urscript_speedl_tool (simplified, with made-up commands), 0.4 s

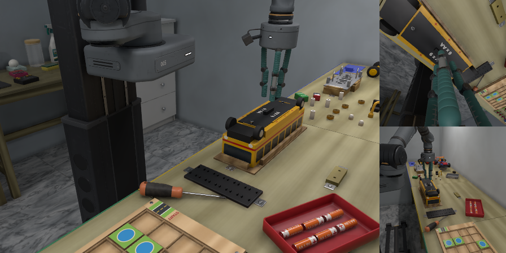R 239 300 862, -1 100 0, 77 0 -64, 31. Base. Camera 461, 0 42 91, 100 0 0

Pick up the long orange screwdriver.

speedl(in_tool([-0.049, -0.009, -0.047, 0.30, -0.09, 0.38]), a=5)
rq_move(193)
set_base([0.000, 0.000, 0.000])
